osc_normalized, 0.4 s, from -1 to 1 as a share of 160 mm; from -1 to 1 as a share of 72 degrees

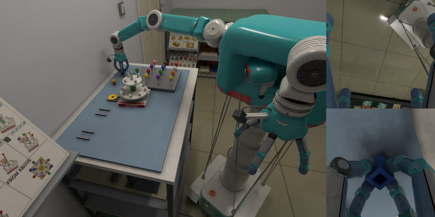R 216 -843 897, 2 -5 -100, -62 -78 3, 17, tips 0 -16 122, 15 0 121, 0 14 122, -16 0 120. L 429 128 1125, 0 0 -100, 0 -100 0, 126, tips 0 73 123, 73 0 123, 0 -73 123, -73 0 123. Base. Camera 771 155 1473, -52 -57 -64, -72 70 -4

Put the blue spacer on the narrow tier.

[0.074, 0.193, 0.413, 0.001, -0.002, -0.031, 0.96, 0.000, 0.000, 0.000, 0.000, 0.000, 0.000, 0.000, 0.000, 0.000, 0.000, 0.000, 0.000, 0.000, 0.000, 0.000, 0.000, 0.000, 0.000, -1.00, 0.000, 0.000, 0.000, 0.000, 0.000, 0.000, 0.000, 0.000, 0.000, 0.000, 0.000, 0.000, 0.000, 0.000, 0.000]
